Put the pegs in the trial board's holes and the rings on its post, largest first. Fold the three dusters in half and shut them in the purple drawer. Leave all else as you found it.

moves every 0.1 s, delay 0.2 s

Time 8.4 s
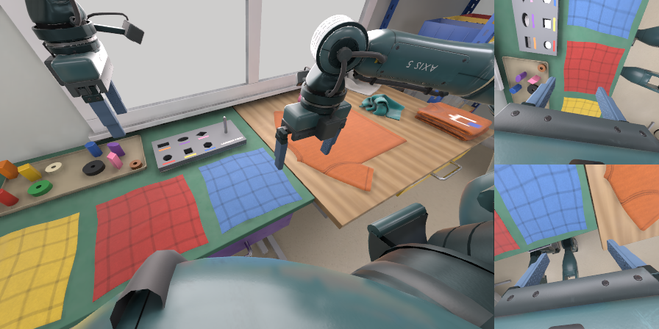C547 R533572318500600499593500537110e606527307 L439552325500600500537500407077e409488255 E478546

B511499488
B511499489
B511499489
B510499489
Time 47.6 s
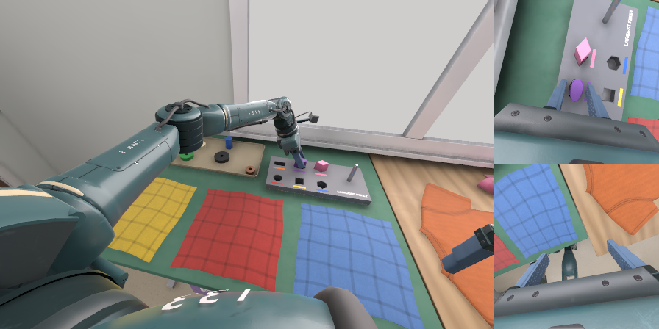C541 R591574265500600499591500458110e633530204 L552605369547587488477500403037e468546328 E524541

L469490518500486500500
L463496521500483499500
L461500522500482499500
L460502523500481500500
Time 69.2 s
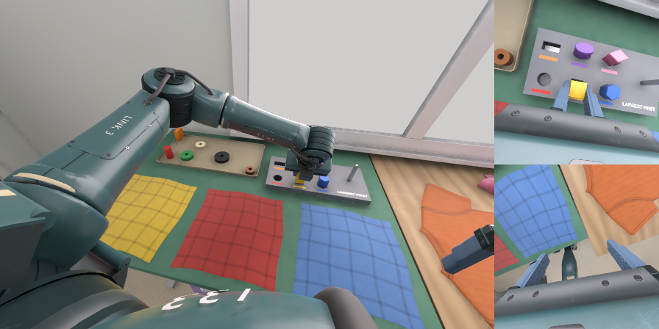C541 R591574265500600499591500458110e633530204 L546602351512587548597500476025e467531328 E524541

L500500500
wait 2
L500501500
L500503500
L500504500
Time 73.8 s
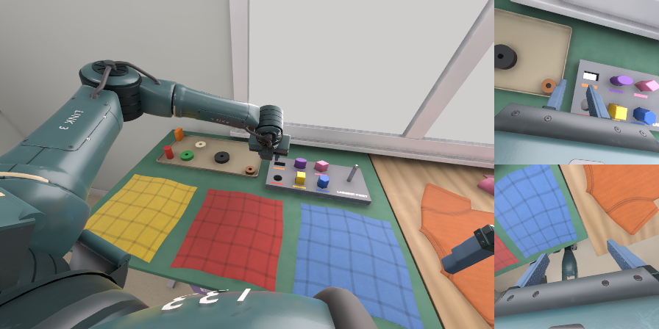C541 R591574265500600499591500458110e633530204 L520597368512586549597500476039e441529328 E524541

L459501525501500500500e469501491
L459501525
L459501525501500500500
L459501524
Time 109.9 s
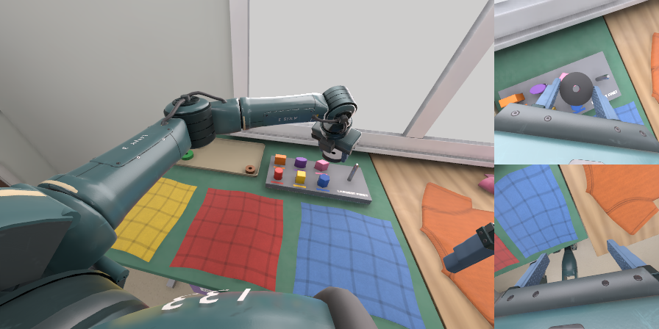C541 R591573265500600499591500458110e633530204 L572587356536587534567501426059e477542325 E524541

L525502494
L515501497
L508501498
hold
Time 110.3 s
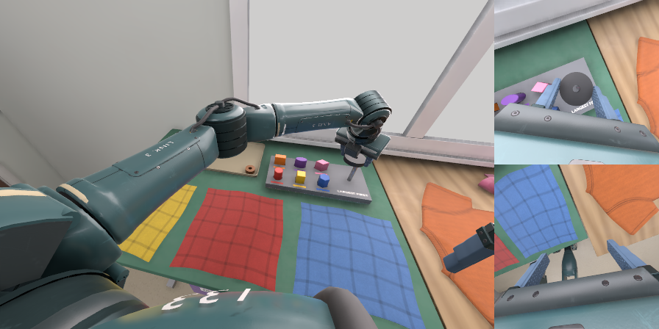C541 R591573265500600499591500458110e633530204 L586588352537587534567500426059e492543318 E524541

hold
hold
L500500500
L501502499
L501504498
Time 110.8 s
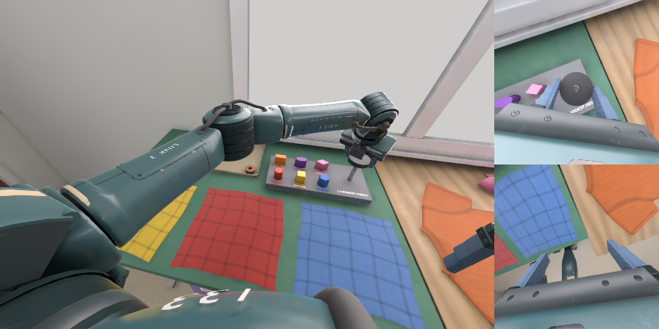C541 R591573265500600499591500458110e633530204 L588589352537586534567500426059e494543317 E524541

L501505498
L500505499
L500505500
L500506500
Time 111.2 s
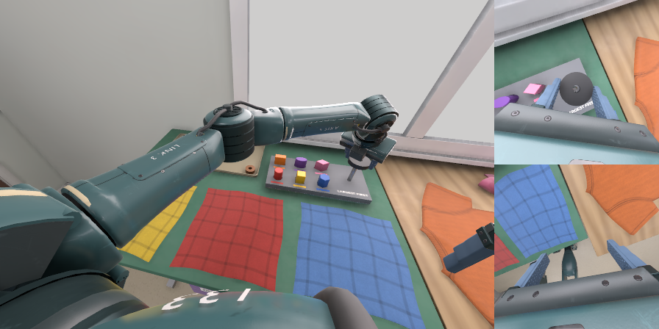C541 R591573265500600499591500458110e633530204 L588590351537586534567500426059e494543317 E524541

L500506500
L500506500
L501506500
L501506500
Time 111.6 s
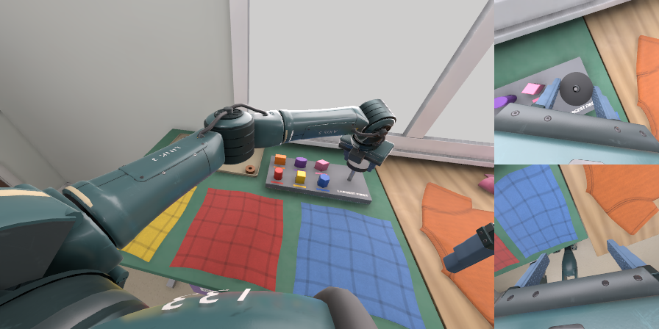C541 R591573265500600499591500458110e633530204 L588592351537586534567501426059e494544317 E524541

L501506500
L501507500
L501506500
L501505500
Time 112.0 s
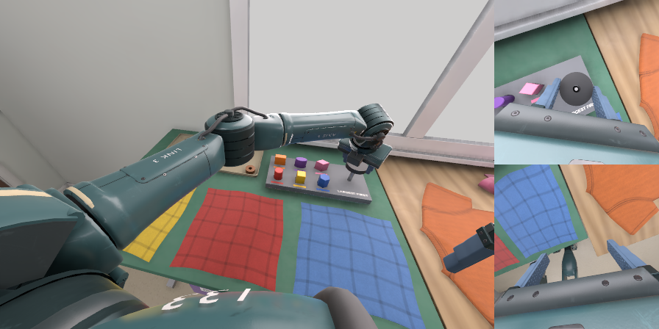C541 R591573265500600499591500458110e633530204 L588595351537587534567500426059e494546316 E524541

L501505500
L501505500
L501506500
L501506500
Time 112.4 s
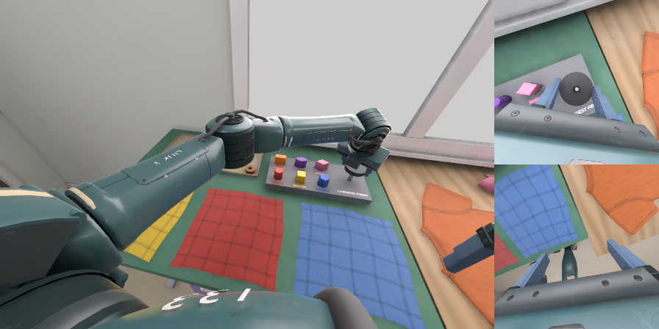C541 R591573265500600499591500458110e633530204 L588597351537587534567500426059e494547316 E524541

L501506500
L501506500
L501506500
L501505500
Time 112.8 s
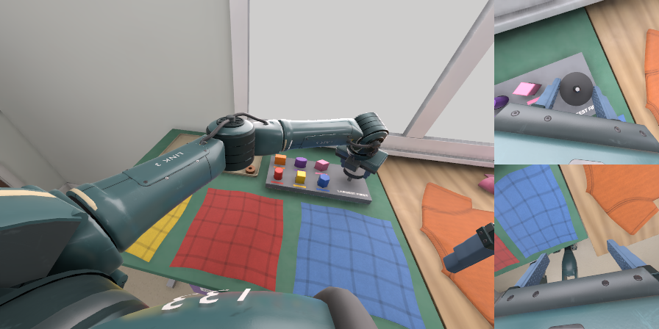C541 R591573265500600499591500458110e633530204 L588599351537587534567500426059e495548316 E524541

L501505500
L501506500
L501506500
L501506500
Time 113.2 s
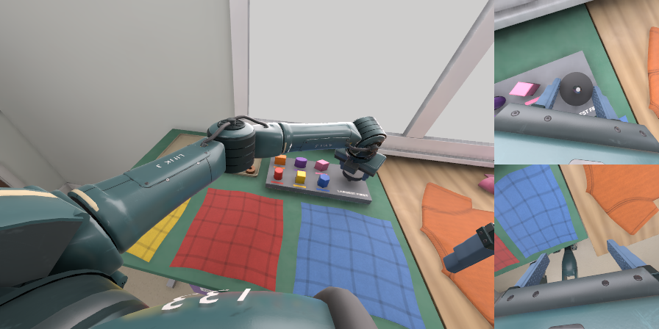C541 R591573265500600499591500458110e633530204 L588602351537587534567501426059e495549316 E524541

L501506500
L501506500
L501506500
L501506500
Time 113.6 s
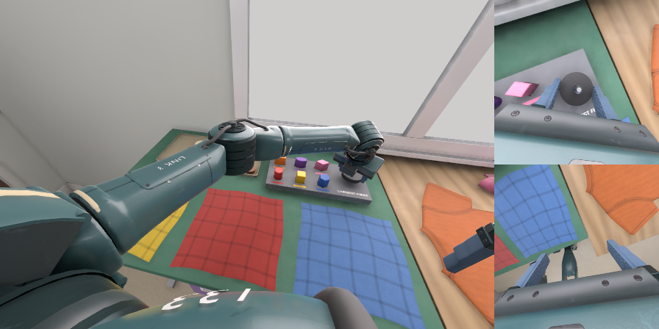C541 R591573265500600499591500458110e633530204 L588604351537587534567501426059e495551315 E524541

L501506500
L501505500
L501505500
L501505500
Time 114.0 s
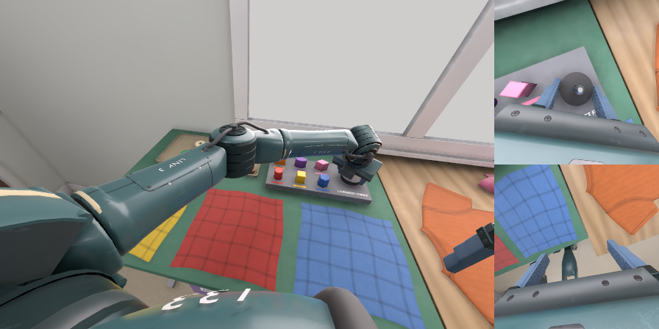C541 R591573265500600499591500458110e633530204 L588607351537587534567500426059e495552315 E524541

L501506500
L501505500
hold
L500501500
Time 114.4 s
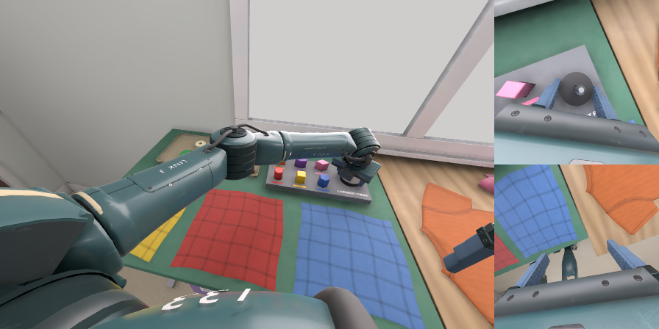C541 R591573265500600499591500458110e633530204 L589608351537586534567500426059e495553315 E524541

L501501500
hold
hold
hold
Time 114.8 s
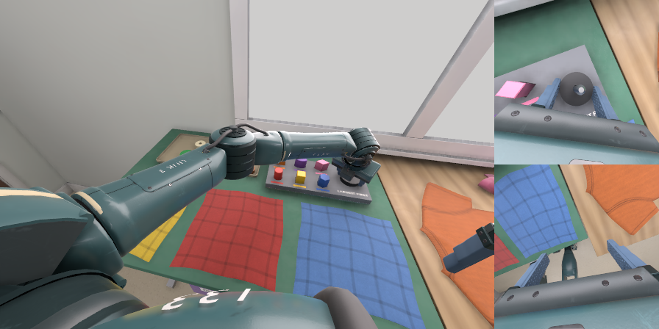C541 R591573265500600499591500458110e633530204 L588608351537586534567500426059e495552315 E524541

hold
L500500500
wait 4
L500500500500500500511
hold
hold
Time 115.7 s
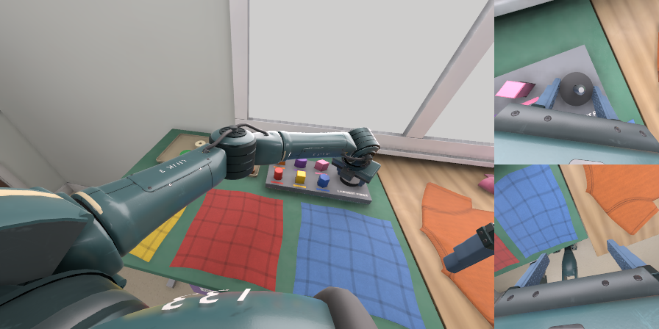C541 R591573265500600499591500458110e633530204 L588608351537586534567500426060e495552315 E524541

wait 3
L500499499
L498496498
L494489495
L489482493
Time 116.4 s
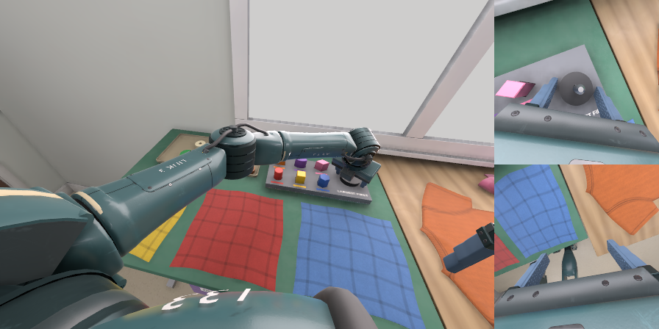C541 R591573265500600499591500458110e633530204 L588608351537586534567500426070e495552315 E524541

L482477491
L475475492
L467478496
L462483502
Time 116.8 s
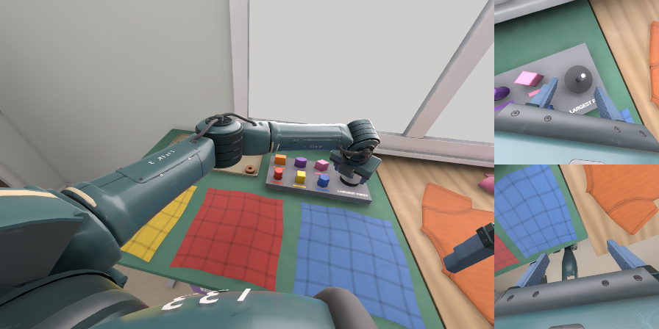C541 R591573265500600499591500458110e633530204 L583600348537586534567500426070e489549319 E524541

L458488507
L456491510
L454494512500498501500
L454497513500496501500
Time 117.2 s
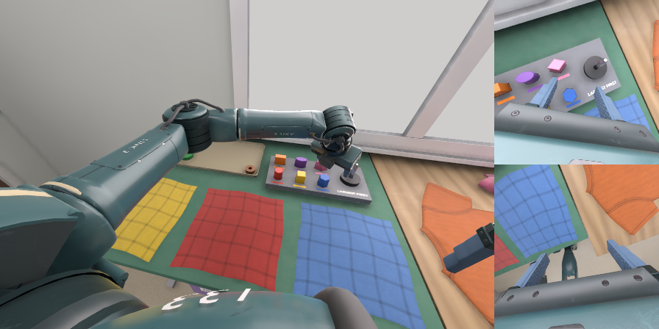C541 R591573265500600499591500458110e633530204 L567593349537586534567500426070e473546326 E524541

L454499515499494500500
L454501517499493500500
L454502517500492500500
L454502517500492500500
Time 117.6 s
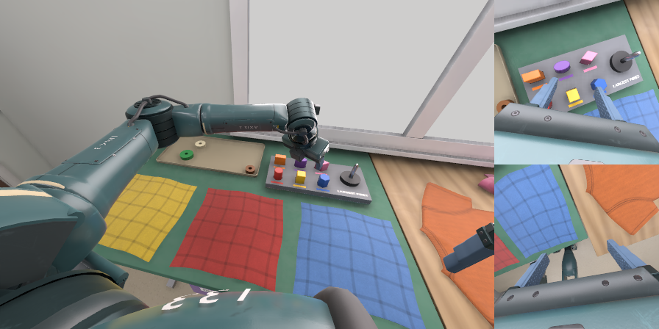C541 R591573265500600499591500458110e633530204 L548592355535586536572500430070e455545329 E524541

L455502517500492500500
L455503517499492500500e465497494
L455503517499492501500
L454502517500492501500
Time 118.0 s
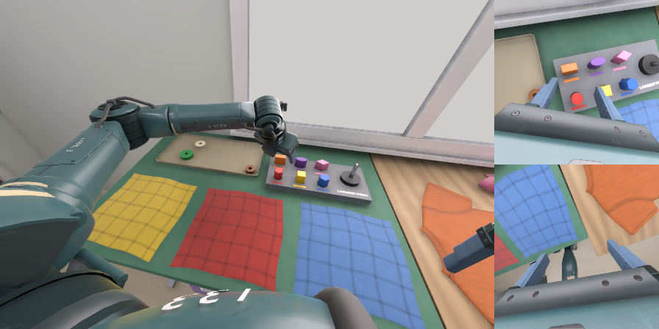C541 R591573265500600499591500458110e633530204 L529593362531586540579500439070e439546328 E524541

L454502517500493500500
L454503517500493500500
L455505516500494500500
L455506515500496500500
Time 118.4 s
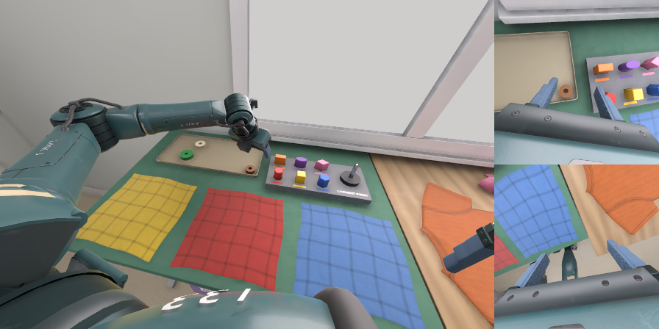C541 R591573265500600499591500458110e633530204 L509594370526587543585500448070e424545325 E524541

L454507515
L455508515500499500500
L456509515e474496483
L455509514
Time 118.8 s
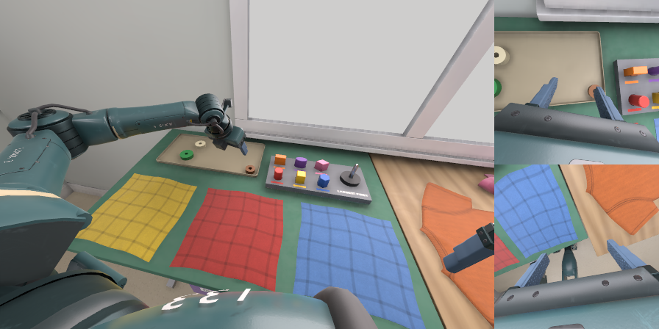C541 R591573265500600499591500458110e633530204 L491596376524587544588500452070e412545318 E524541

L455508514
L455510515
L456510515
L455510514
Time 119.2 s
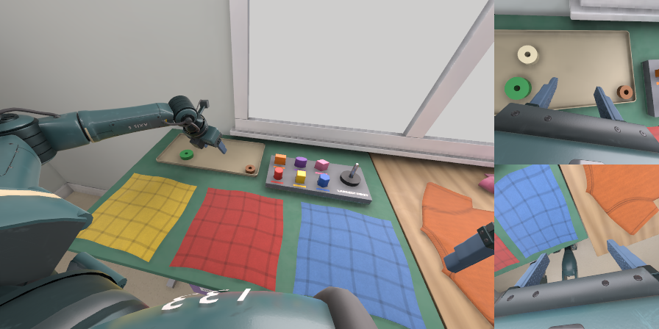C541 R591573265500600499591500458110e633529204 L472600383524586544588500453070e401544311 E524541

L456508514
L459508513
L466507511
L473506509
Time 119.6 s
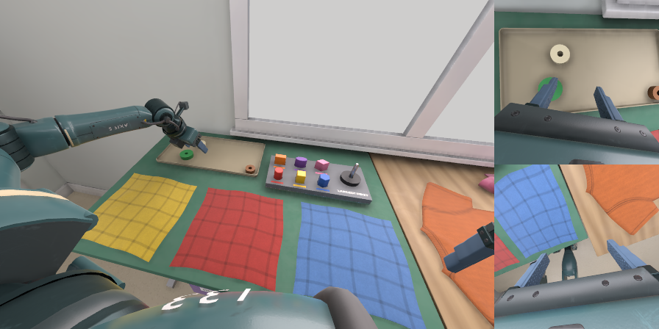C541 R591573265500600499591500458110e633529204 L454603389524586544588500453070e395544306 E524541

L483503506
L490502503
hold
hold
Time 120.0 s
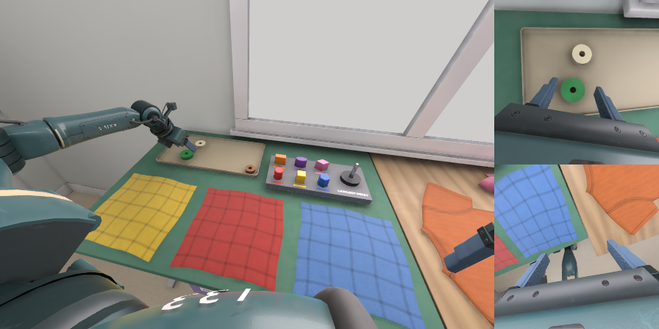C541 R591573265500600499591500458110e633529204 L444605392524586544588500453070e393544303 E524541

hold
L500503500
L500507500499500500497
L499512499
L499515499
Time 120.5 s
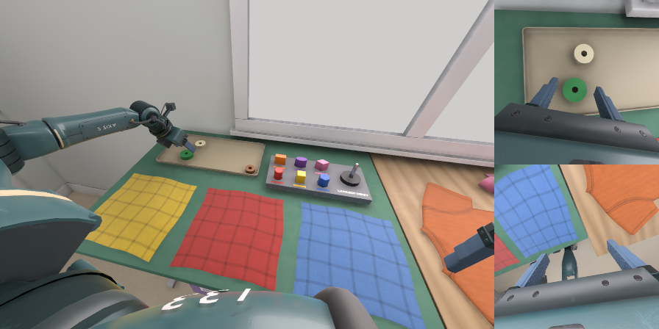C541 R591573265500600499591500458110e633529204 L443606392524586545588500453070e393544303 E524541

L499514499
L500511500
L500507500
L500504500
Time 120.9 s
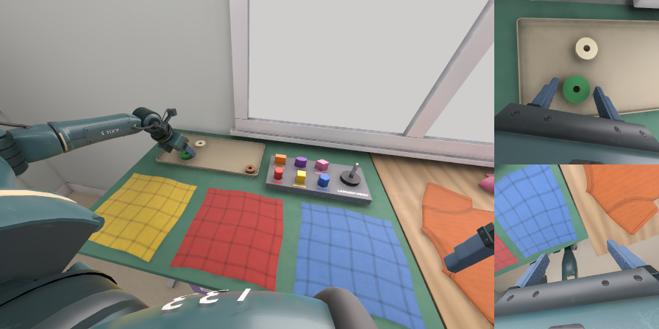C541 R591573265500600499591500458110e633529204 L443611392524587544588500453067e394546304 E524541

hold
hold
hold
L500500500500500500460
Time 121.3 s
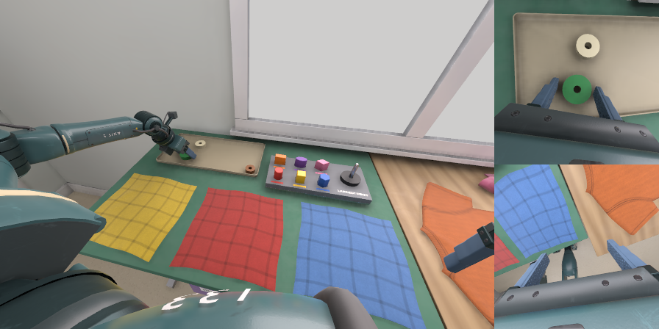C541 R591573265500600499591500458110e633529204 L443614392524587544588500453067e394546304 E524541

L500500500500500500460
L500500500500500500460
L500500500500500500460
L500500500500500500460
L500500500500500500490
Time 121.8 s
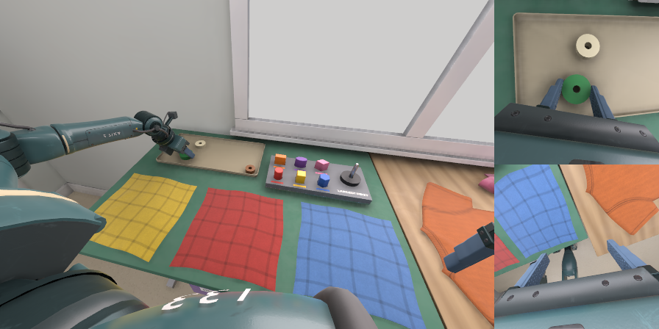C541 R591573265500600499591500458110e633529204 L443614392524587544588500453050e394546304 E524541

L500500500500500500490
L500500500500500500490
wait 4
L500497500
L500493500
L501485500
L504478499
L511474497500501500500
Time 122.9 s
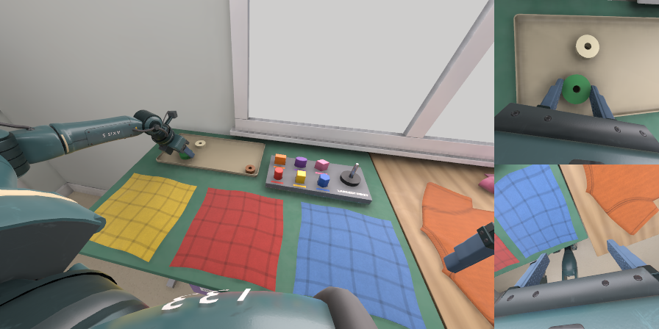C541 R591573265500600499591500458110e633529204 L443612392524587544588500453049e394546304 E524541

L519474494
L529479492500502500500e503493504
L538484490500503500500
L543490489500504500500
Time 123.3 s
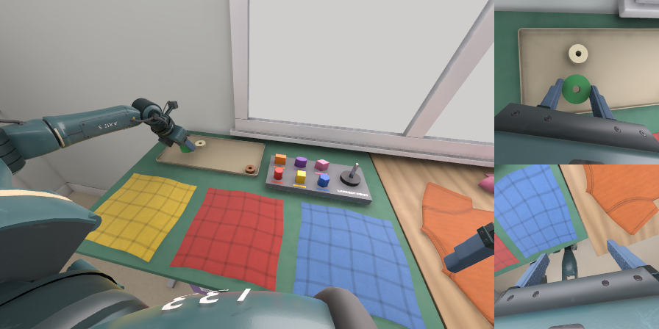C541 R591573265500600499591500458110e633529204 L447603390524587544588500452049e393544303 E524541

L545491488500504500500
L546492488500504500500
L546491487500504500500
L546492487500503500500
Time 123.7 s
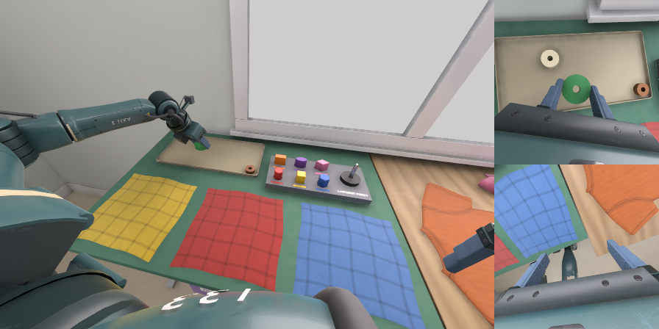C541 R591573265500600499591500458110e633530204 L464597386526587542585500448049e397543308 E524541

L545492488500503500500
L546492488500504500500e523498517
L547492487500504500500e525497517
L546494487500504500500e528499517
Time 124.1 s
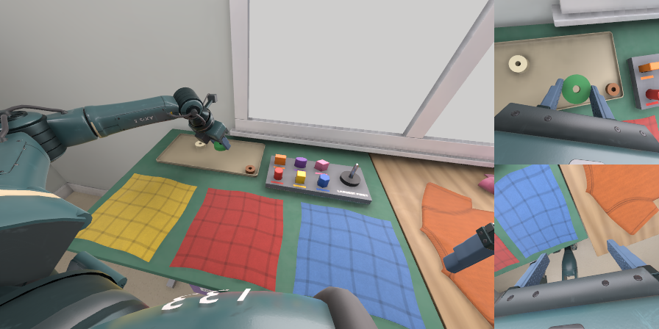C541 R591573265500600499591500458110e633530204 L483594380528587541583500444049e405544315 E524541

L547496487500504500500e529500516
L546497488500504500500e530499515
L546496488501503500500
L547496488501503499500
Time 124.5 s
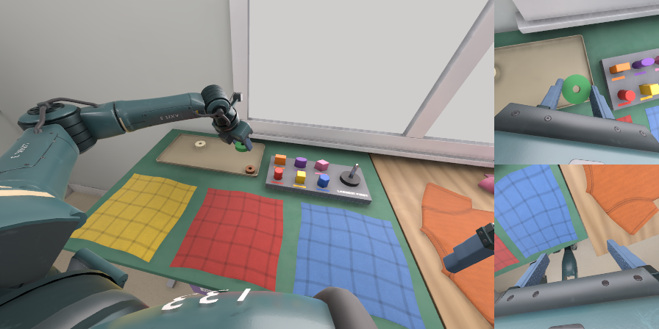C541 R591573265500600499591500458110e633530204 L502592375530587539579500439049e417543322 E524541

L547497487500504499500
L546497487500504500500
L546496487500504500500
L547496487500503500500
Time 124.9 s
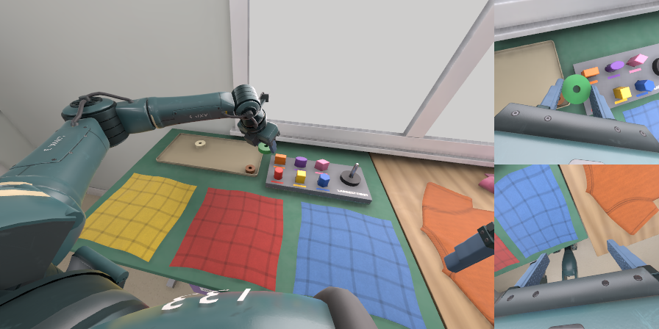C541 R591573265500600499591500458110e633529204 L522590369533587538576500435049e431543327 E524541

L546497487500503500500
L546497487500504500500
L546497488500504499500
L547496488500504499500
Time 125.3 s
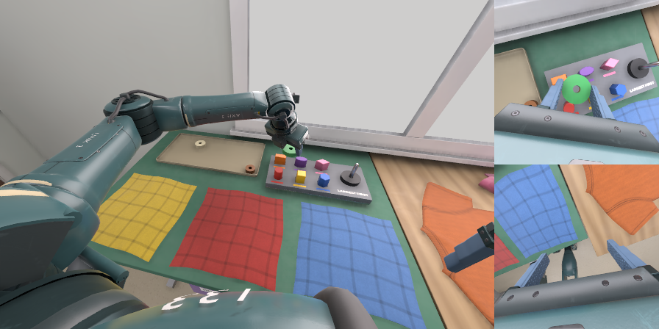C541 R591573265500600499591500458110e633529204 L541588364534587536573500431049e448543330 E524541

L546497487501503500500
L547498487501503500500e545493492
L546499488500503500500e544495488
L545499489
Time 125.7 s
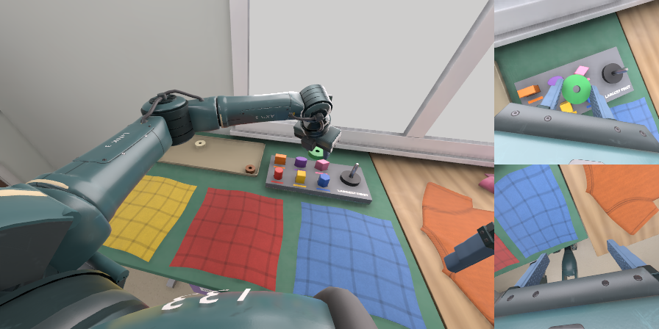C541 R591573265500600499591500458110e633529204 L561587358536587534569500428049e466543328 E524541

L542505489
L537505491
L530503493
L520502496
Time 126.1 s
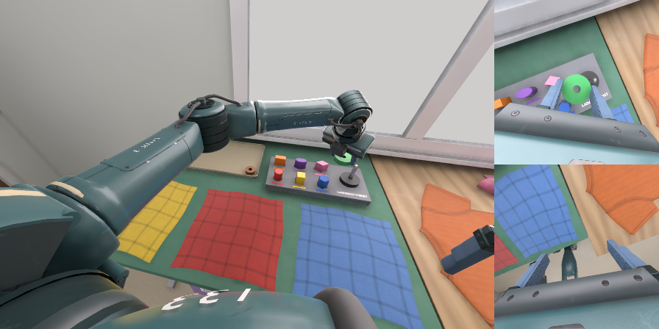C541 R591574265500600499591500458110e633530204 L579589353537587533567500426049e484543322 E524541

L511501498
L504500500
hold
L500500500
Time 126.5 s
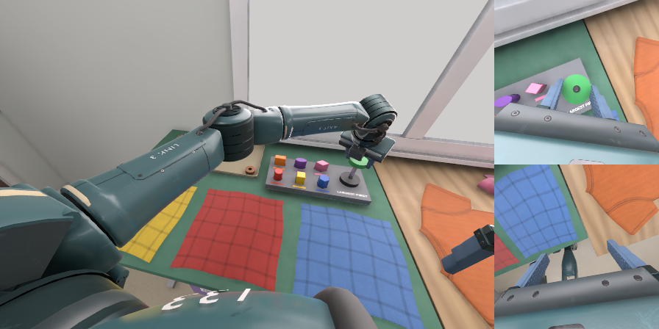C541 R591574265500600499591500458110e633530204 L588590351537587533567500426049e494543317 E524541

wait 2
L500502500
L499504500
L499506500
L499506500
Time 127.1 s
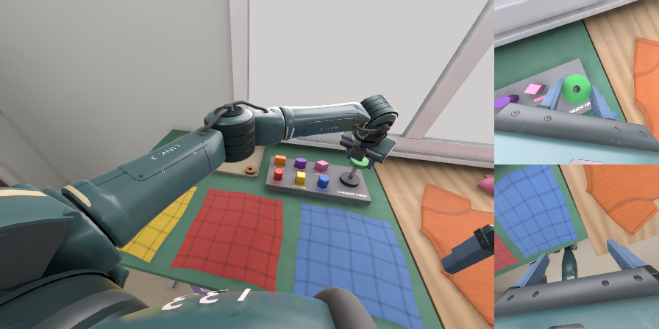C541 R591574265500600499591500458110e633530204 L589590351537587533567500426049e495543317 E524541

L500506500
L500505500
L500505500
L500506500
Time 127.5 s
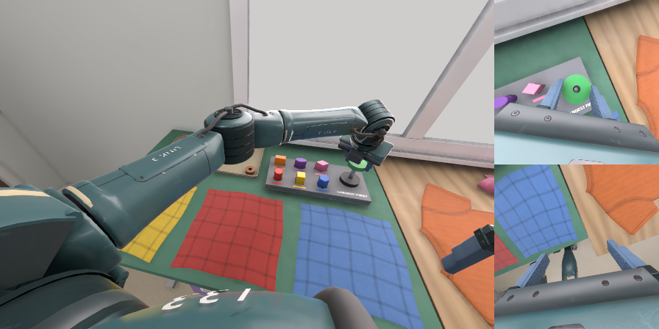C541 R591574265500600499591500458110e633530204 L588593351537587533567500426049e494544317 E524541

L500506500
L500506500
L500505500
L500505500
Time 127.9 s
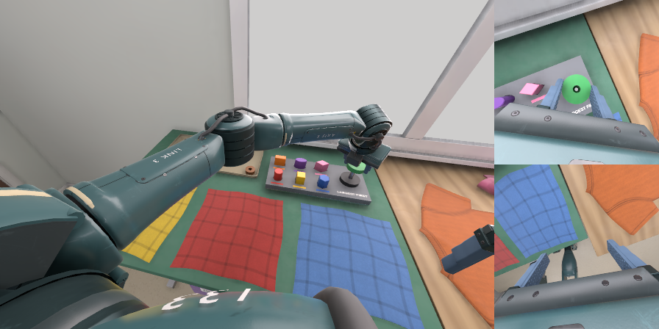C541 R591574265500600499591500458110e633530204 L588595351537587533567500426049e494546316 E524541

L500505500
L500506500
L500506500
L500506499
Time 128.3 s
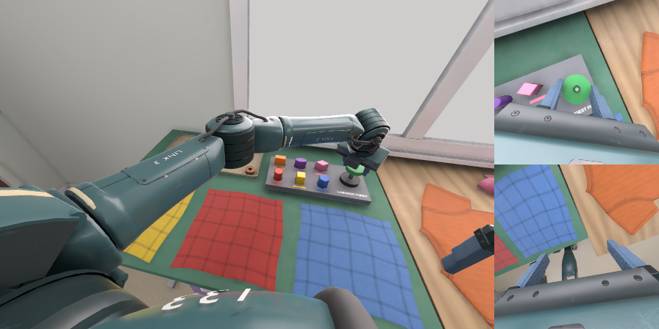C541 R591574265500600499591500458110e633530204 L588597351537587533567500426049e494547316 E524541

L500506500
L500506500
L500506500
L500506500
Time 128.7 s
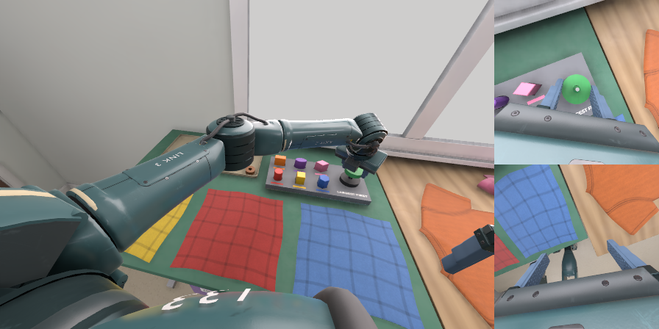C541 R591574265500600499591500458110e633530204 L588600351537587533567500426049e494548316 E524541

L500505500
L500505500
L500505500
L500506500
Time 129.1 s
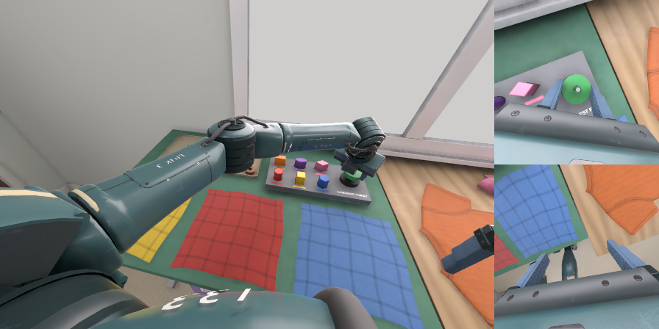C541 R591574265500600499591500458110e633530204 L588602351537587533567500426049e495549316 E524541

L500506500
L500506500
L500506500
L500506500
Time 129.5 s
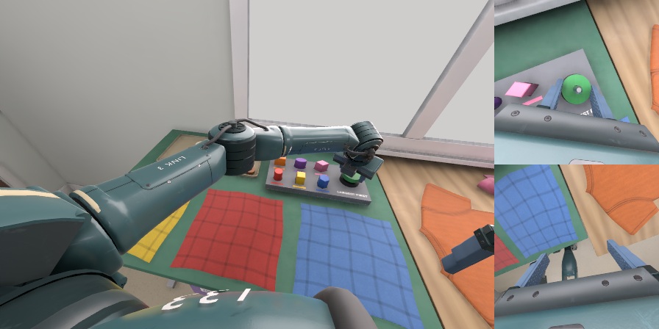C541 R591574265500600499591500458110e633530204 L588605351537587533567500426049e495550315 E524541

L500505500
L500507500
L500508500
L500501500
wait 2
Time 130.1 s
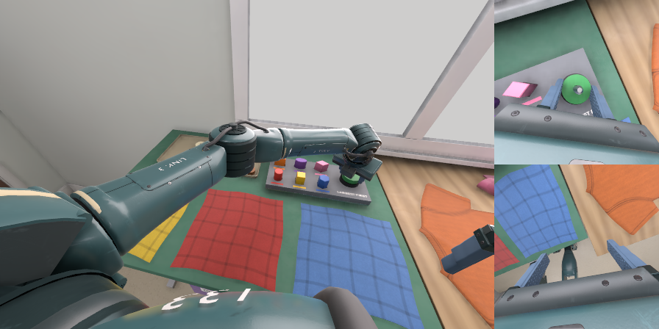C541 R591574265500600499591500458110e633530204 L589606351537587533567500426049e495551315 E524541

hold
hold
hold
L500501500500501500513
hold
